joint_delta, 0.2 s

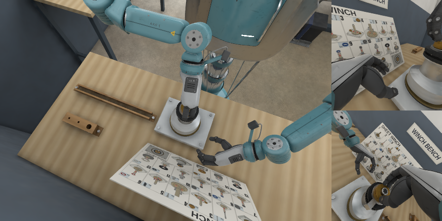R joints 73 29 -89 119 34 -83 80, 425 -46 206, 0 1 -100, 98 20 0, 32, tips 10 22 123, 21 67 124, 5 72 124. L joints 46 30 -67 68 108 -31 -10, 499 59 83, -26 -66 -71, -92 39 -3, 54, tips 15 -12 124, 21 -81 125, 5 -81 126. Torso joints 438. Base. Camera 643 -20 725, -32 -17 -93, -39 92 -4

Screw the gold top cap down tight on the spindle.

R493486497491486462545484t510536487i498480493m500487497 L501498500497500499501501t500500500i500500500m500501500 B500500500
